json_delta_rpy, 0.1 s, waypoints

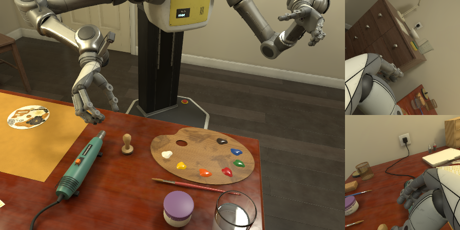R 542 -564 861, 72 28 -64, 40 -92 5, 40, tips 14 23 134, 25 80 135, 6 80 135, -11 82 131. L 615 57 1037, 16 -98 -8, -96 -18 22, 104, tips 9 10 133, 25 -112 135, 7 -113 135, -11 -113 131. Camera 1086 -744 1295, -64 46 -61, 54 84 7

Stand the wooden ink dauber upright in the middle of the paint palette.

{"right": {"position": {"x": 7.8, "y": -1.6, "z": -14.0}, "rotation": {"roll": 1.1, "pitch": 4.6, "yaw": 0.6}, "grip": 0.43, "thumb": {"thumb_x": -0.7, "thumb_y": -3.0, "thumb_z": 0.2}, "index": {"index_x": -0.5, "index_y": 1.5, "index_z": 0.0}, "middle": {"middle_x": 0.0, "middle_y": 0.9, "middle_z": 0.2}, "ring": {"ring_x": 0.0, "ring_y": -0.2, "ring_z": 0.0}}, "left": {"position": {"x": -0.5, "y": 0.0, "z": -0.1}, "rotation": {"roll": -0.1, "pitch": -0.1, "yaw": 0.0}}}
